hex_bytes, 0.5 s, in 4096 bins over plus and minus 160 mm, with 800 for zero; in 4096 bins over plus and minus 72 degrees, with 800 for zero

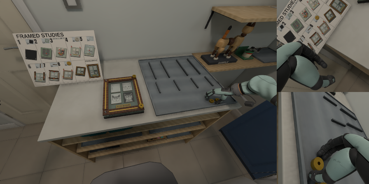R 445 494 363, 0 100 0, -82 -1 57, 33, tips 13 16 105, 20 62 105, 5 62 105. L -509 335 200, 0 100 0, -5 0 -100, 11, tips 13 -23 104, 13 -56 105, 6 -36 62. Base. Head -12 42. Camera 512, 2 76 65, 100 -3 0

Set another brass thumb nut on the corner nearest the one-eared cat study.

7FF801807800800800E547FF85C80080079A8018007958017FF8047FF800800800DF6800800800800800800800800800800800800800800
